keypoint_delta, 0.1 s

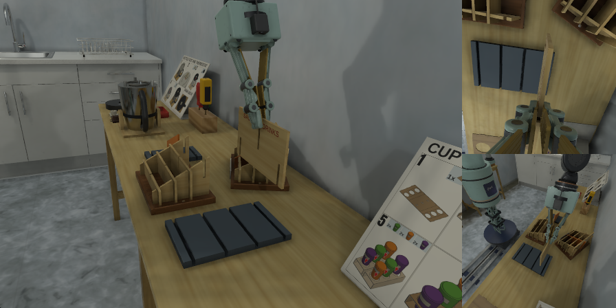R 73 189 680, 18 92 -33, 90 -2 43, 5. Base. Camera 440, 2 38 93, 100 -4 0

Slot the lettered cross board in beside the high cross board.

R461474539500500501491500497 B500500500
